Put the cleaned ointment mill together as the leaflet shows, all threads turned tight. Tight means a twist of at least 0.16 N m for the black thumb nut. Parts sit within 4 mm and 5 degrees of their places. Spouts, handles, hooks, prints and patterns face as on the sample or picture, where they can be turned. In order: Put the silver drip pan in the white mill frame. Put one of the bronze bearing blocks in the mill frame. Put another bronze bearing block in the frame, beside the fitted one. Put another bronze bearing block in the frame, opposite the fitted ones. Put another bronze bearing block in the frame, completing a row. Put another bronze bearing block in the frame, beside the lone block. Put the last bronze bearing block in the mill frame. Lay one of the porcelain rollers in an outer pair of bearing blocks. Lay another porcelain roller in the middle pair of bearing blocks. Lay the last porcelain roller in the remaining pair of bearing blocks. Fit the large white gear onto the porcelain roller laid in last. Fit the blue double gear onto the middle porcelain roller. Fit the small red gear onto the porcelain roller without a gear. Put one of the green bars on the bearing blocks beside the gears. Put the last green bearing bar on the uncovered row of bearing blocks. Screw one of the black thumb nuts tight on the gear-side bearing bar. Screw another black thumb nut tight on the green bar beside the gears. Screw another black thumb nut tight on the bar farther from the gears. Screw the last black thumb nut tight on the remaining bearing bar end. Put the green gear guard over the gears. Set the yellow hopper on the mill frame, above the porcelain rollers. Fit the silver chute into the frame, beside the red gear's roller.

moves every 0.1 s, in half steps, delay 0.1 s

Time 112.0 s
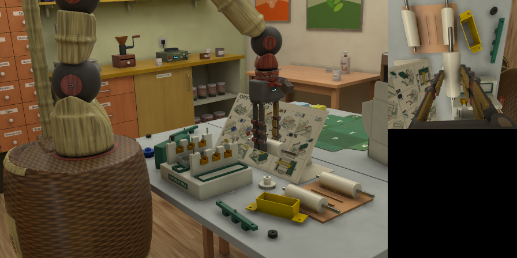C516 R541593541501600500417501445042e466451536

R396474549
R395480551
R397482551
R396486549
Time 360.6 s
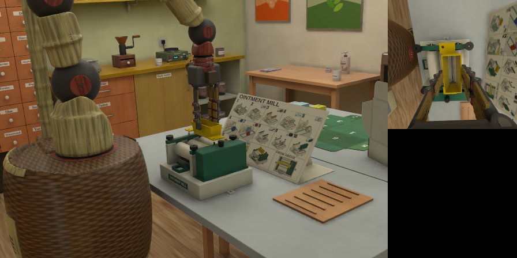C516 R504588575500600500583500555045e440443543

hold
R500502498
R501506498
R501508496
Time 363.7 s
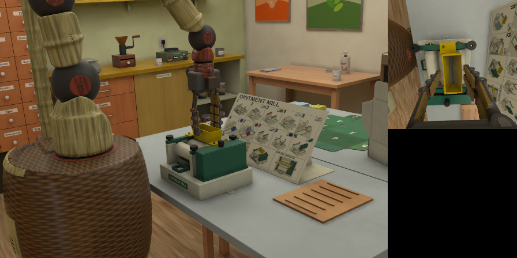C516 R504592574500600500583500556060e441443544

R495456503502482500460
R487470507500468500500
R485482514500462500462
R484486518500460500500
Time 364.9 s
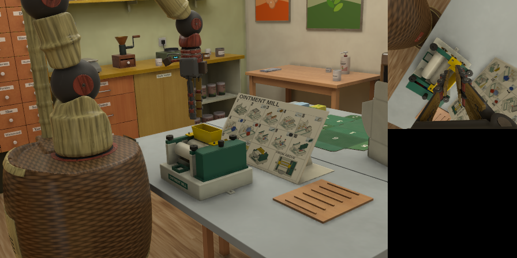C516 R495582584500600500525500597016e432441542

R477498518500460500500
R477498518500460502500
R480500519500462502500
R480500519502462500500
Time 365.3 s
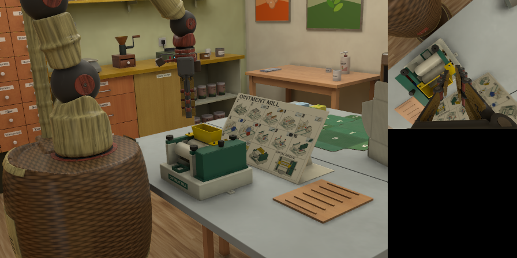C516 R490582589500600500492500600016e431440543

R480498519502460500500
R477498518500460500500
R480500519500462500500
R480500519502462501500
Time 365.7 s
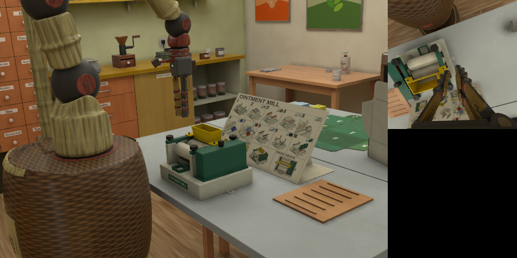C516 R486583593500600500466500594016e430440543

R480500519502460501500
R480500519500460500500
R478500519500462500500
R478500519502462500500
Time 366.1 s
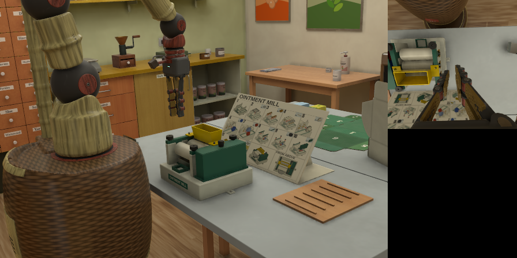C516 R481583599500600500438500578016e430441545

R479502517502462500500
R479502517500460500500
R480500519500460502500
R480500519500462502500
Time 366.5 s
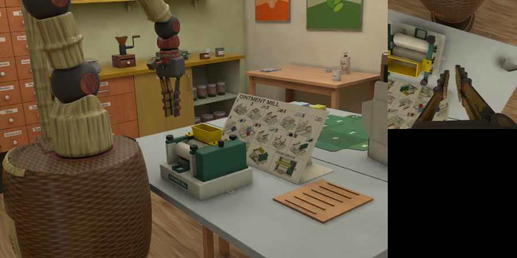C516 R476584603500600500417500556016e429441546

R479502517502462500500
R477502518502460500500
R477502518500460500500
R480502519500462500500
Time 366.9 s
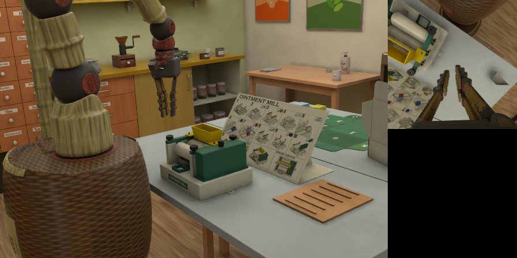C516 R473585607500600500406500534016e429441548

R480504519502462501500
R480504519502460501500
R480502519500460500500
R480502519500462500500
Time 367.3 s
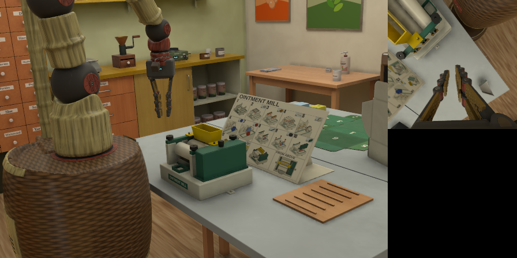C516 R468587612500600500400500501016e429442551

R479504517502462500500
R479504517502460500500
R479504517500460500500
R479504517500462502500
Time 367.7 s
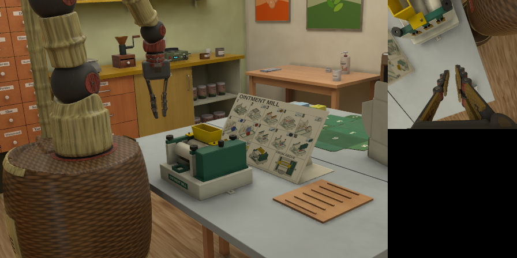C516 R464588616501600500403501475016e429442553

R479504517500462502500
R480504519502460500500
R480504519502460500500
R479504517500462500500
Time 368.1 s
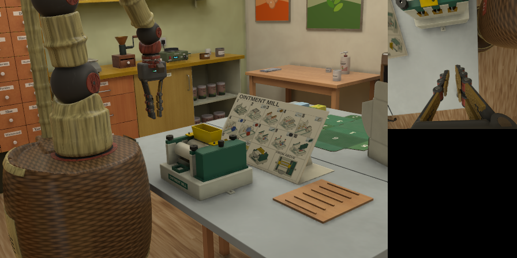C516 R459590621500600500417500445016e429444557

R479506517500462500500
R479506517500460500500
R480506519502460501500
R480504519502462501500
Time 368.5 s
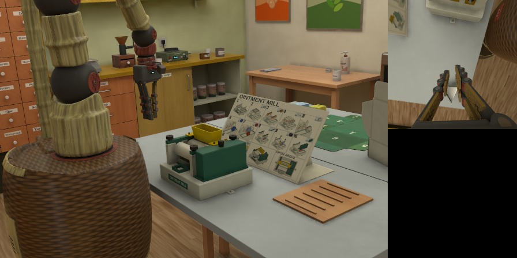C516 R455591625501600499433500425016e429444560

R481506517500462500500
R481506517500460500500
R479508517502460500500
R480508519502462500500
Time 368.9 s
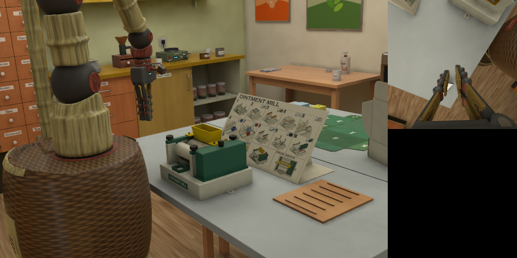C516 R451594630500600500462500408016e429446564

R479508517500462500500
R481508517500462502500
R481508517500460502500
R481508517502460500500
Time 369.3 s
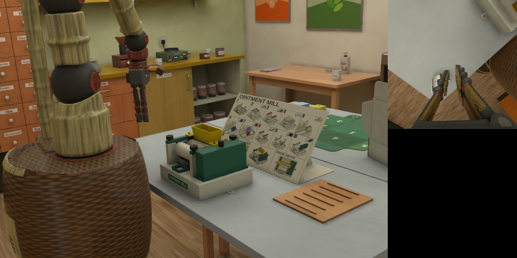C516 R447596634500600500486500401016e428447568

R481510517502462500500
R481510515500462500500
R481510517500460500500
R481512517500460500500
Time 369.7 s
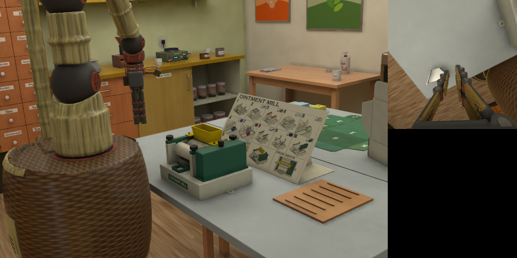C516 R443599638501600499519499402016e427449573

R483512516502462501500
R483514514502462501500
R482514512500460500500
R483516514500460500500
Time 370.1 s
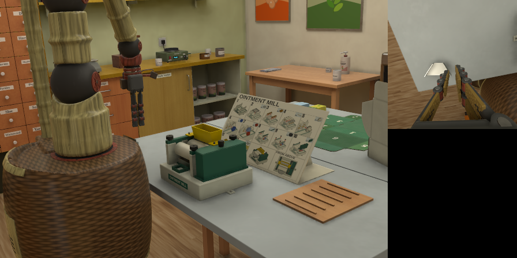C516 R439602642500600500547500412016e426452578

R485518514502462500500
R488520511502462500500
R490520509500462500500
R493522504500464500500
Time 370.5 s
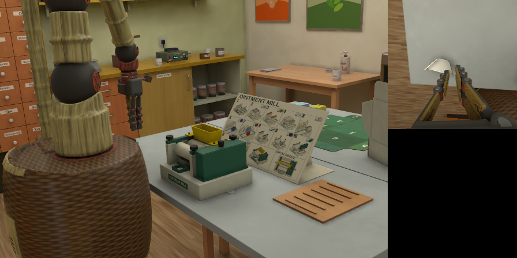C516 R436606645501600500568499427016e426454582

R494518501500472500500
R498514499502480501500
R500506498
R499500496500498500500
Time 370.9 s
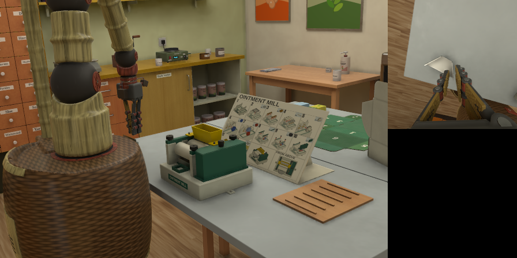C516 R435611646500600500583500444016e426457585

R500496498
hold
R500498498
R500510500
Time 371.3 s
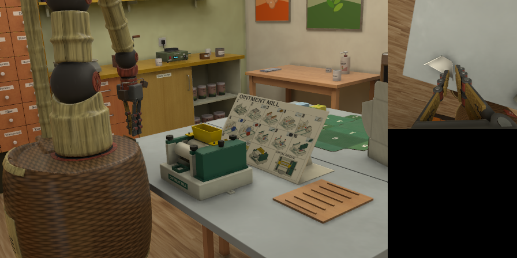C516 R435612646500600500583499444016e426457586

R500524500
R500530500
R500528498502500500484
R499522496
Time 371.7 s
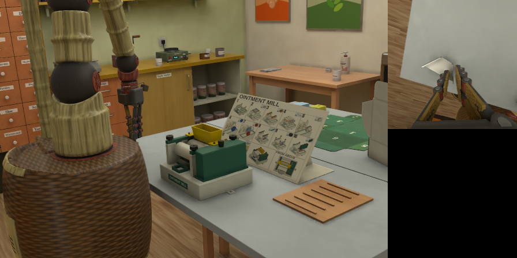C516 R435616647500600500583499444016e427460589

R499514496
hold
R500500498
hold
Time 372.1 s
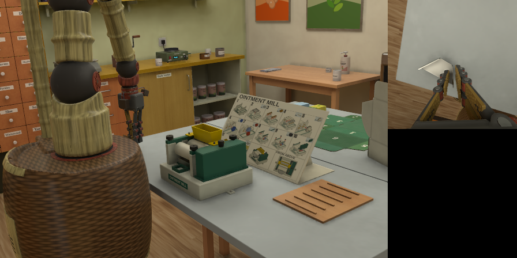C516 R435620646501600500583500444012e427462591

hold
hold
hold
R500478498500504500500
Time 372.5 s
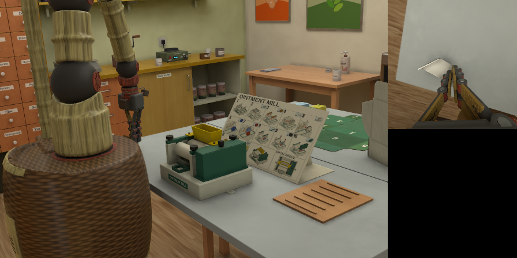C516 R435620646500600500583500444001e427462591

R499460496500510500500
R501446496500522500500
R502444491500534500500
R502442491500538500500
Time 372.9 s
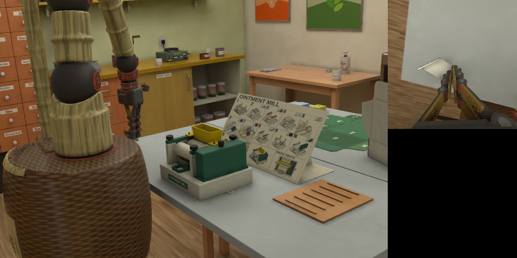C516 R436612646501600500576500435001e426456585

R504444489500538500500
R505446485498538500500
R506446482499540502500
R508446480500540500500
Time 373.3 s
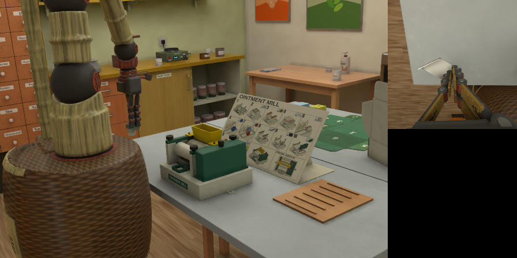C516 R436603644501600500557500418001e426452578

R509448475500538500500
R510450473500538500500
R512452473500538500500
R514454470500538500500
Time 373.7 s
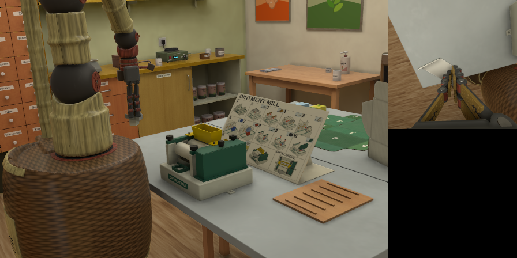C516 R439591639500600501527501404001e425445565

R513456466498540500500
R513456466498540500500
R514458464500538500500
R516460461500538500500
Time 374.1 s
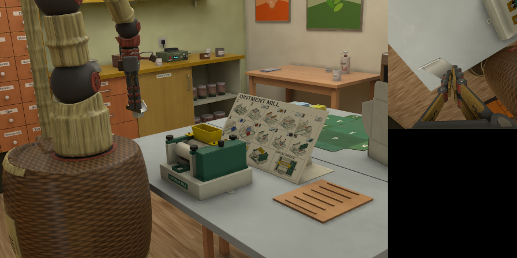C516 R442582632500600500498500400001e424442555

R518462461500538500500
R518464461498538500500
R517466459498538499500
R517468457498538499500
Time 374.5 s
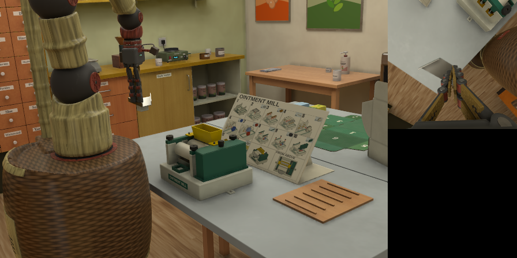C516 R445575625500600501473500404001e422440547

R518470455500540500500
R520470454500540500500
R520472454500538498500
R520476454498538499500
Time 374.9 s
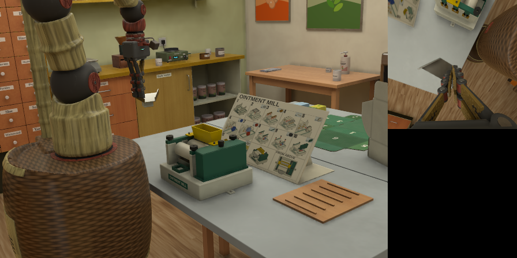C516 R450569616500600501446500416001e420438537

R520480452498538500500
R522482452500538500500
R521482450500538498500
R521484450500538498500
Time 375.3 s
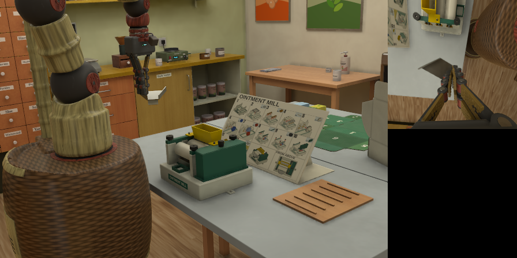C516 R455565605500600501422500438001e415438526

R521488450498540500500
R521494450498540500500
R521496450500538498500
R521498448500538498500
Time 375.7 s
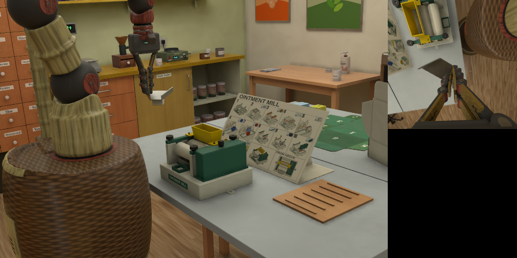C516 R459563595500600500407500463001e410438520

R523500448498538499500
R523506449498538500500
R522512452498538500500
R522516452500540498500
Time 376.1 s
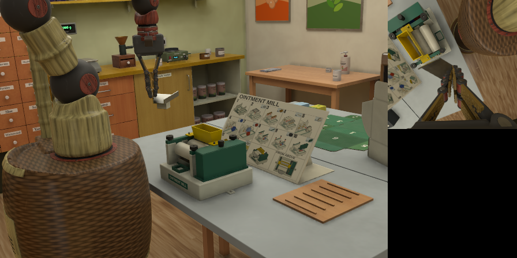C516 R464564585499600500401499488001e406439519

R520520452500540498500
R519524457500538498500
R517530459498538499500
R519538459498534499500
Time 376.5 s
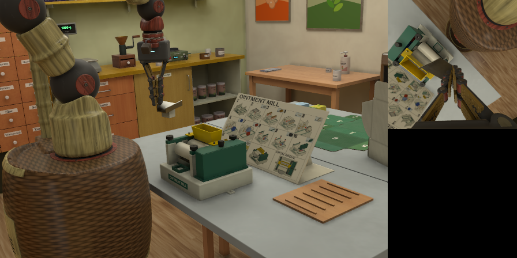C516 R469570575500600501402500521001e404439521

R519550457498528499500
R519572459500518498500
R518592461
R512596471
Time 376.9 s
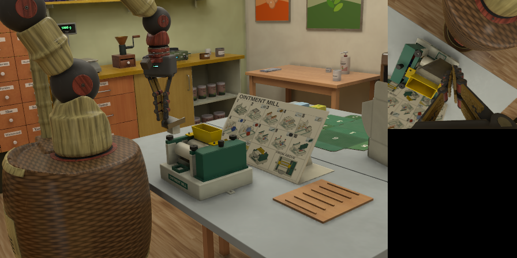C516 R473584566499600500407499538001e413440530

R508588480
R502570489
R499548494
R498524499
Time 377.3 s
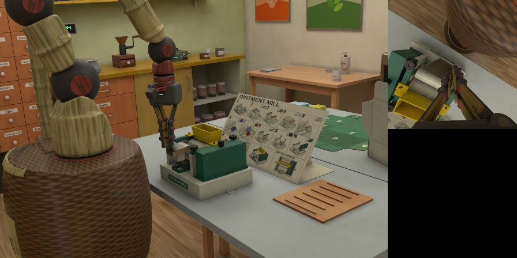C516 R474601563500600500407500538001e427444537

hold
hold
hold
hold
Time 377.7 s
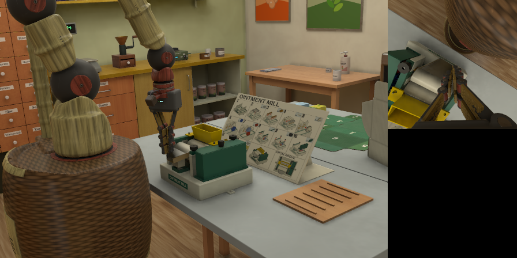C516 R474603563500600500407500538001e428444538

R504500499
R504504501
R502506501
R500508500
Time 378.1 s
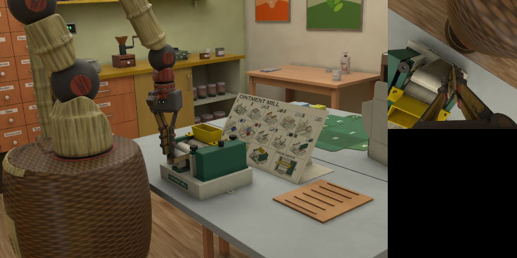C516 R475604564500600500407500537001e430445539

R500508498
R499506496
R499506496
R500506498
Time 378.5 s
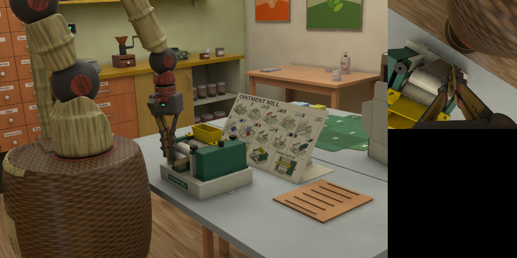C516 R475606564500600500407500537001e431445540

R500504498
hold
R500498498500498500500
hold
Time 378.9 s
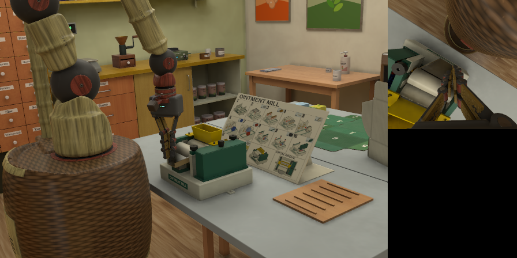C516 R475607564500600500407500537001e432446540

R500500498500500500510
R500500498500500500508
R500500498500500500500
hold
